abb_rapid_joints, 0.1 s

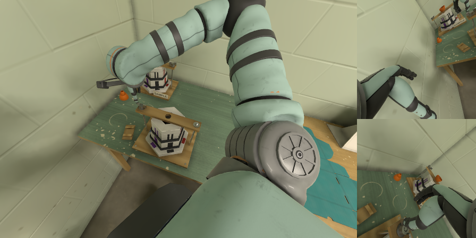R joints 119 66 -107 122 98 -93 142, 495 -199 234, 0 0 -100, 86 -52 0, 45, tips 13 10 104, 17 68 105, 4 68 105. L joints 74 101 -43 131 115 -77 59, 421 264 323, 0 0 -100, -94 33 0, 81, tips 13 11 103, 18 -88 105, 3 -90 105. Torso joints 230. Base. Head -42 46. Camera 125 -54 568, 41 -47 -78, -66 -74 10
T_ROB_R: MoveAbsJ [119.4,66.1,-106.9,121.7,98.3,-93.4,141.7], vmax, fine, tool0;
T_ROB_R: g_MoveTo 45.3;
T_ROB_R: Set_thumb [13.1,10.3,104.1];
T_ROB_R: Set_index [17.3,68.0,105.1];
T_ROB_R: Set_middle [3.6,68.3,105.3];
T_ROB_L: MoveAbsJ [74.4,101.5,-43.4,131.3,114.6,-76.5,59.0], vmax, fine, tool0;
T_ROB_L: g_MoveTo 80.6;
T_ROB_L: Set_thumb [12.7,10.8,102.8];
T_ROB_L: Set_index [17.6,-87.9,104.7];
T_ROB_L: Set_middle [3.3,-89.7,105.4];
Set_torso [230.0];
Set_base [0.0,0.0,0.0];
Set_head [-42.1,45.7];

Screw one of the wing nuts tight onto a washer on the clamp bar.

T_ROB_R: MoveAbsJ [119.0,65.2,-107.5,123.7,97.3,-93.7,144.8], vmax, fine, tool0;
T_ROB_R: g_MoveTo 45.7;
T_ROB_R: Set_thumb [12.9,10.4,104.1];
T_ROB_R: Set_index [17.2,67.7,105.0];
T_ROB_L: MoveAbsJ [74.4,101.4,-43.4,131.3,114.6,-76.5,59.0], vmax, fine, tool0;
T_ROB_L: g_MoveTo 80.3;
T_ROB_L: Set_index [17.7,-89.1,104.6];
T_ROB_L: Set_middle [3.4,-90.1,104.9];
Set_base [-0.3,0.1,0.0];
